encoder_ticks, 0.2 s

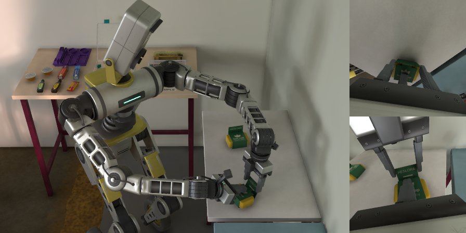R joints 57 -4 -49 53 -94 52 -55, 562 171 831, 14 89 -44, 99 -16 0, 0. L joints 83 31 -77 62 -93 93 111, 570 213 841, -2 -12 -99, 99 -15 0, 63. Torso joints 300. Base. Camera 1310 -656 1992, -65 46 -60, 59 80 -2
2692,2008,1494,2652,976,2641,1419,0,2991,2404,1173,2748,985,3104,3308,63,300,0,0,2048

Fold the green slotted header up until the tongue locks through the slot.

2692,2007,1494,2649,977,2642,1417,0,3006,2379,1142,2764,943,3118,3347,60,299,0,0,2048
